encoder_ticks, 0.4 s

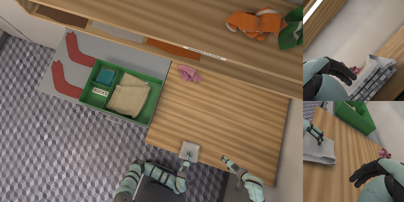R joints 39 67 -11 114 115 -91 12, 481 -256 937, 0 1 -100, 56 83 1, 48, tips 13 9 104, 18 69 105, 3 70 105. L joints 44 9 -78 103 -4 -124 127, 428 -57 794, 67 4 -74, -74 -4 -67, 53, tips 13 -7 104, 17 -72 105, 3 -72 105. Torso joints 190. Base. Camera 452 220 2073, 19 8 -98, 38 -93 0
2495,2810,1918,3342,3356,1013,2186,48,13,9,104,18,69,105,3,70,105,2551,2151,1158,3225,2006,636,3498,53,13,-7,104,17,-72,105,3,-72,105,190,0,0,2048

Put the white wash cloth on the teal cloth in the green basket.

2495,2810,1918,3344,3355,1014,2187,48,13,9,104,18,69,106,3,69,105,2559,2155,1165,3219,2009,649,3494,53,13,-7,104,17,-72,105,3,-72,105,190,0,0,2048
